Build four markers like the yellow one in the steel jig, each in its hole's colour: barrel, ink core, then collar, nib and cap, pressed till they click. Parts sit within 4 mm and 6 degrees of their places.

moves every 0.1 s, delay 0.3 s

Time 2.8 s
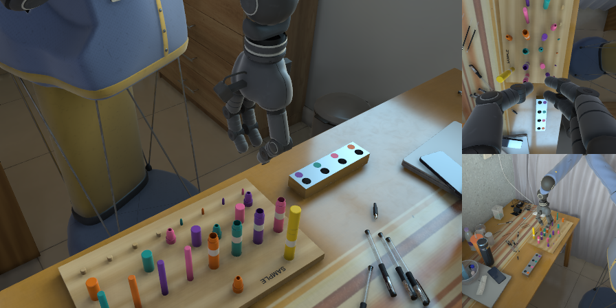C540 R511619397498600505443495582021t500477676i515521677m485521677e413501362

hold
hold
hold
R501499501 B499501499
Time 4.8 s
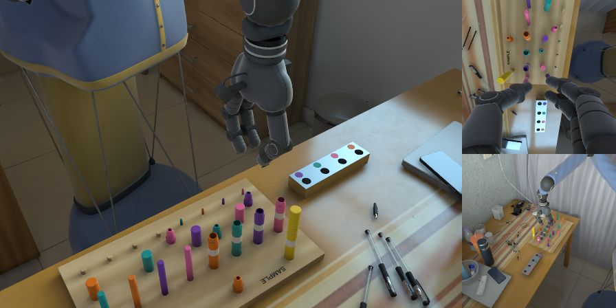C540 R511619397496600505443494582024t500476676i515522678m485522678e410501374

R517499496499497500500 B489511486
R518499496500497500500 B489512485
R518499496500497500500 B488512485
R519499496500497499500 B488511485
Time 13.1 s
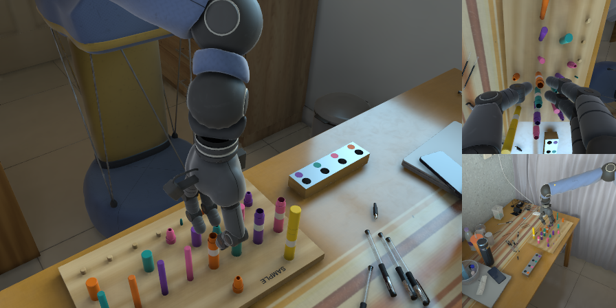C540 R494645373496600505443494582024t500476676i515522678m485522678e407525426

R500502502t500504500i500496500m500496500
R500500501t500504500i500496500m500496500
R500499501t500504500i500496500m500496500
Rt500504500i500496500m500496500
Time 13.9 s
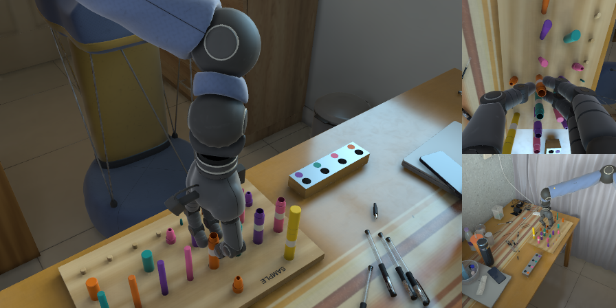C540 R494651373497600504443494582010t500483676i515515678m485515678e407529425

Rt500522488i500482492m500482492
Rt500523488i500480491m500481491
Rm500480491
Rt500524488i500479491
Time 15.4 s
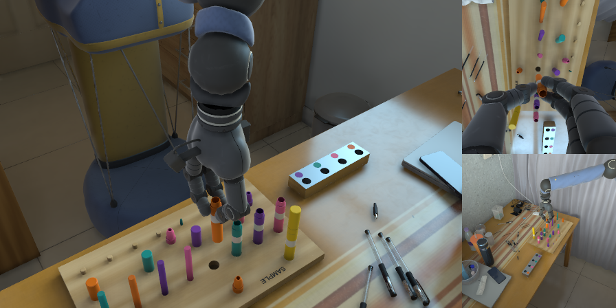C540 R497629375497600504443495582004t500487675i515513677m485513677e406519429

R537491537500500498500
R539501539500500497500t500521490m500483493
R539506539500500497500i500483492e518507503
R538507540500500497500t500520490e519508503
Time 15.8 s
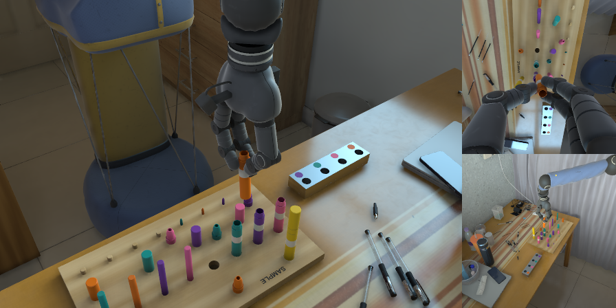C540 R509616388500600503443498582004t500486675i515513677m485513677e409510434

R538507540500500496500e520510502
R538508540500500496500e520510503
R538508539500500496500
R539509539500500497500
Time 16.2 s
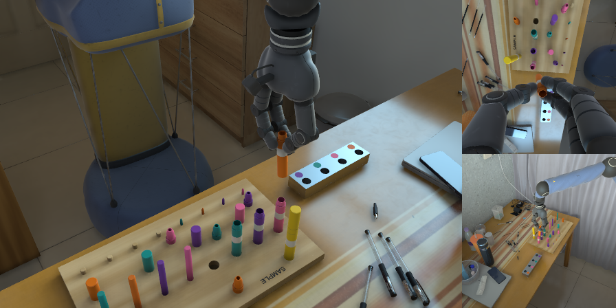C540 R526619404504600503443500582004t500486675i515513677m485513677e417511436

R539510539500500497500
R539509539499500497500
R537510539499500497500
R537511539500500497500
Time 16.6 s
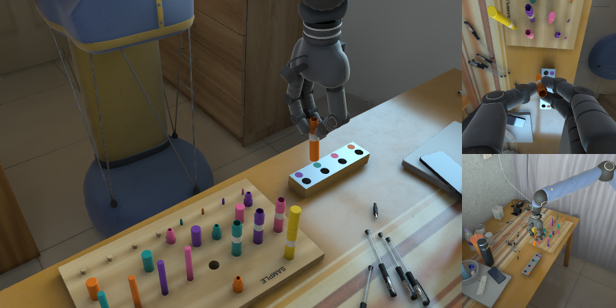C540 R543624421508600502443503582004t500486675i515513677m485513677e426515438

R537513538500500497500e531514512
R536515536t500519491i500484493m500484493e532514514
R532517533e532516514
R527517527500500499500e526517511
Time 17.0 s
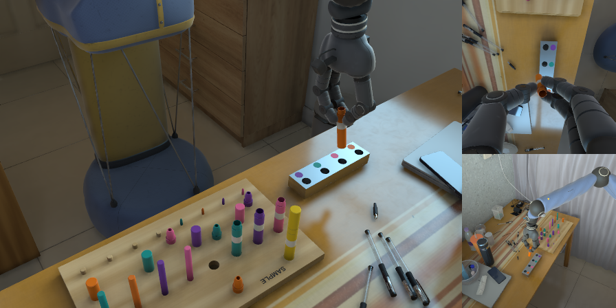C540 R559629437512599502443505582004t500486675i515513677m485513677e438520442

R518518519e518515507
R509515510e510514502
R503509504
R500505501
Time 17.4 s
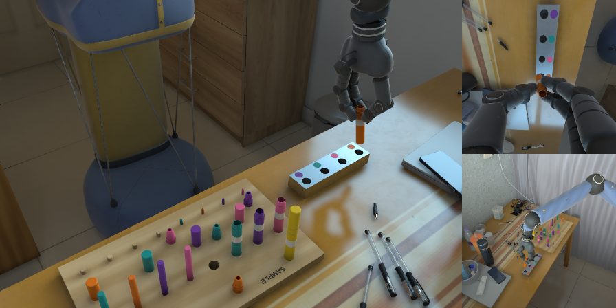C540 R572637449513599502443506582004t500486675i515513677m485513677e451525448

R500501501500500499500
R500500502
hold
R500499501
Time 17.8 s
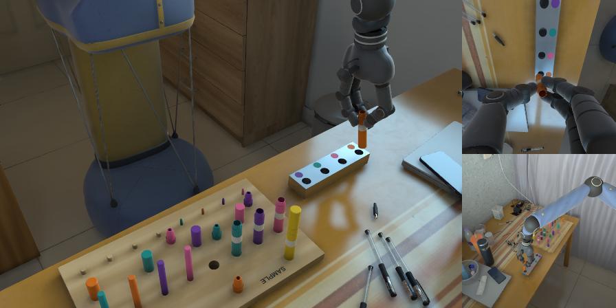C540 R573641451514599501443507582004t500486675i515513677m485513677e454528449

hold
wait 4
R499503502501500501500
R498507503
R499510503501499500500
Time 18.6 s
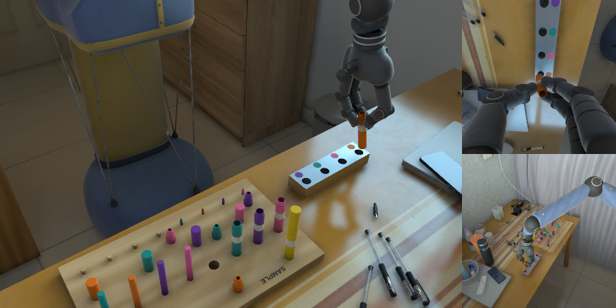C540 R573641451514599502443507582004t500486675i515513677m485513677e453529448

R500509502
R501507501501500502500
R501503501500500504500
R501501502500500501500
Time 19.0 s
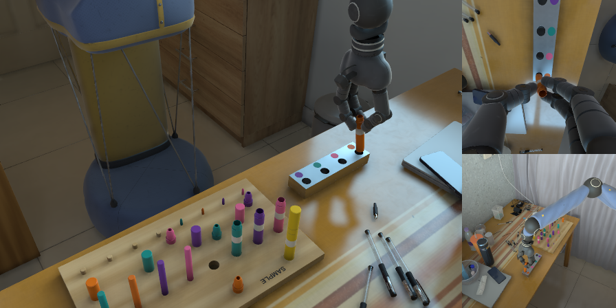C540 R573645451514599503443505582004t500486675i515513677m485513677e454530447

R501500502499500497500
R498502501499500495500
R497504501
R502504500501500503500
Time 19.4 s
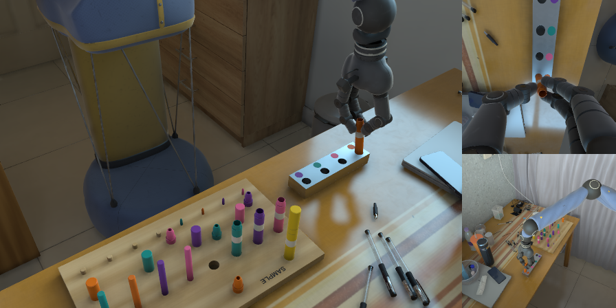C540 R573646451512599504443504582004t500486675i515513677m485513677e456532449

R508503501501500510500
R508501502501500509500
hold
hold
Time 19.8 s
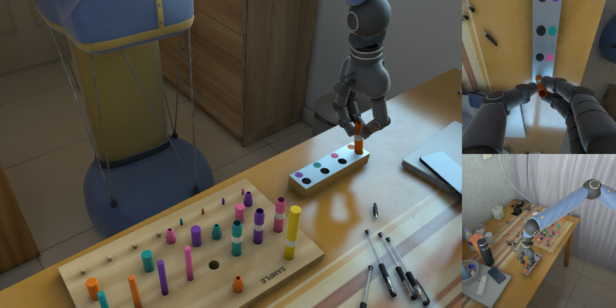C540 R573648451511599504443503582004t500486675i515513677m485513677e455533447

R499498500
hold
R504502501500500505500
R506505500501500508500
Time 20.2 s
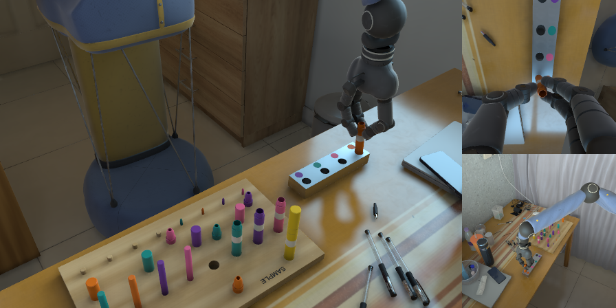C540 R574648451506600505443499582004t500486675i515513677m485513677e462534453

R506507502501500507500
R503506501500500504500t500514494i500487495m500488495
R500503501500500502500t500505498i500496498m500496498
R499501501t500499500i500501500m500501500
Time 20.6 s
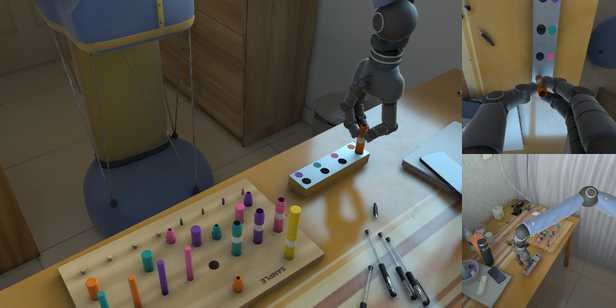C540 R576650451499600506443494582004t500486675i515513677m485513677e468535458

Rt500498500i500502500m500502500
Rt500497500i500503500m500503500
Rt500496500i500504500m500504500
Rt500493500i500507500m500507500
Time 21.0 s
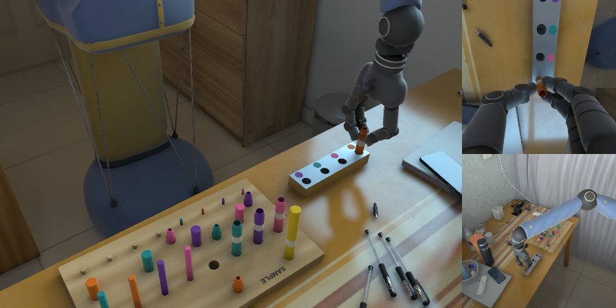C540 R576652451496600507443492582008t500485676i515515677m485514677e472537462

hold
Rt500496501m500504501
hold
Ri500501501
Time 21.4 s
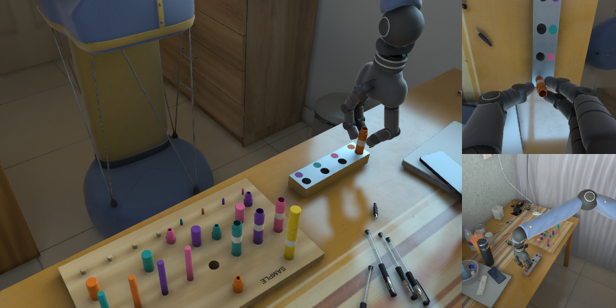C540 R576652451496600506443492582019t500479676i515520677m485520677e473537462

R499499501
R499499500
hold
R499499501
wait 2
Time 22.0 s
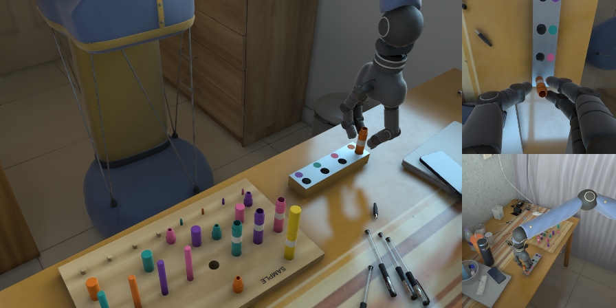C540 R576652451496600506443492582025t500476677i515523678m485523678e472537462

R500495501
R500490501
R500479501
R498470500
R491467492
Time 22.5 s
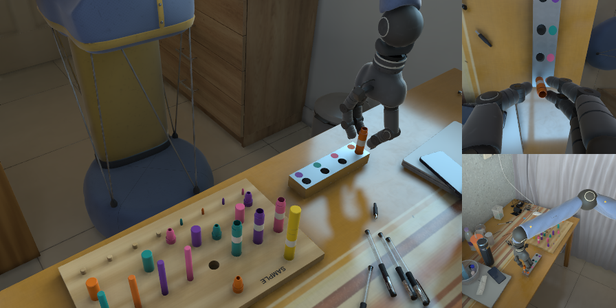C540 R576652451496600506443492582025t500476677i515523678m485523678e472537462

R481472482500499500500
R472478470500498500500e480483487
R466484464500497501500
R463488461499497500500
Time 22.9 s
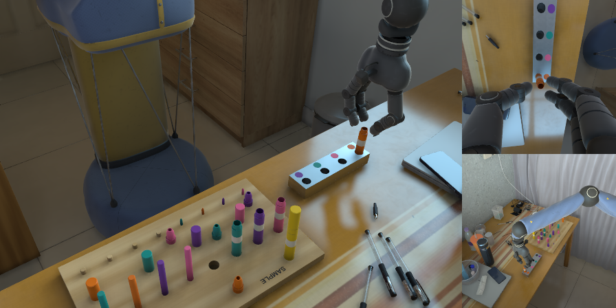C540 R575641449496600506443493582025t500476677i515523678m485523678e470531462

R462492461499496500500
R462494461500495500500
R463495461500495500500
R463497460499495500500
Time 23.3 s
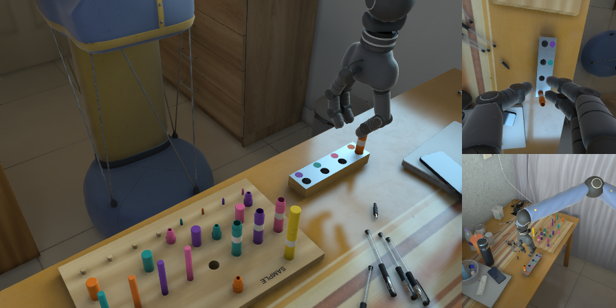C540 R561634434496600505440493580025t500476677i515523678m485523678e458523454

R462499461499495501500
R463500461499496501500e479498488
R464502462499497500500e480499488
R468507466499497500500
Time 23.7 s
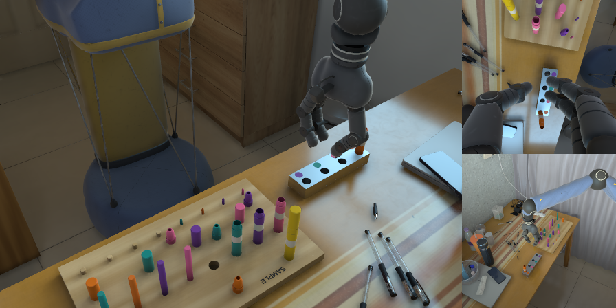C540 R545632417496600505434494575025t500476677i515523678m485523678e444520445

R473512472
R483514483
R492514492
R498510499
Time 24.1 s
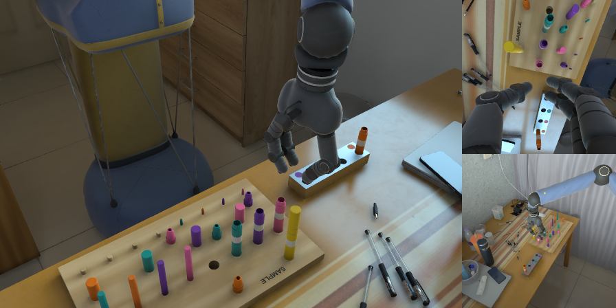C540 R530634400496600504430495571025t500476677i515523678m485523678e433518439

R500505501
R500501502
hold
hold
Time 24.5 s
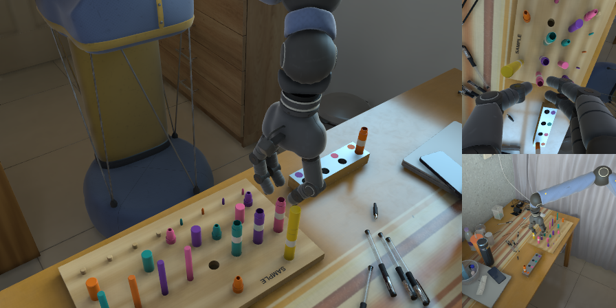C540 R525640394496600503430494571025t500476677i515523678m485523678e430522437

R500499501
hold
hold
hold
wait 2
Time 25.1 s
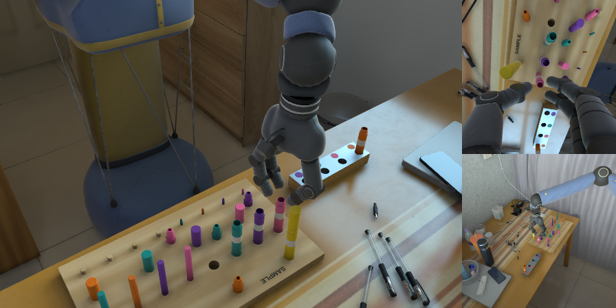C540 R525641394496600503430495571025t500476677i515523678m485523678e430522436

R501499502
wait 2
R500498502
hold
R500499502
R500504502
R500511502
R501516501
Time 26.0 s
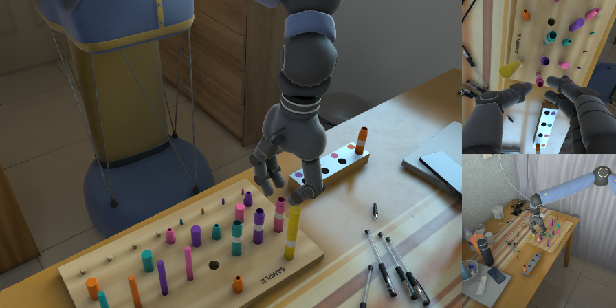C540 R525641395496600503430495571025t500476677i515523678m485523678e430522436

R501517501
R500514502
R500510502t500505500i500495500m500495500
R500505501i500494500
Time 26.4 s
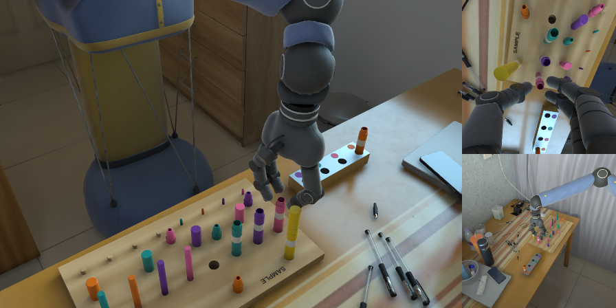C540 R525646395496600503430494571025t500476677i515523678m485523678e431525436

R500502501t500505500i500494500m500494500
Rt500505500i500494500m500494500
Rt500505500i500495500m500495500
Rt500508497i500493498m500493498
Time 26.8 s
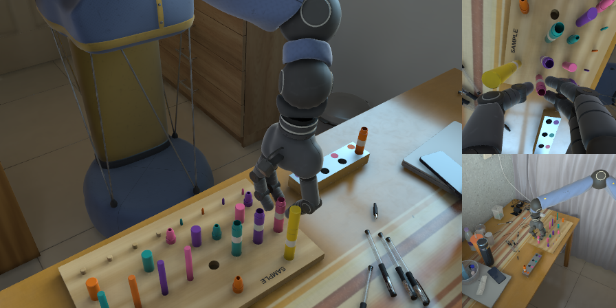C540 R525651395496600503430494571018t500479677i515520678m485519678e431528434

Rt500517492i500487494m500488494
Rt500518491i500485493m500487494
R500496502t500515493i500487494m500490496
R500491502t500517493i500484494m500489496
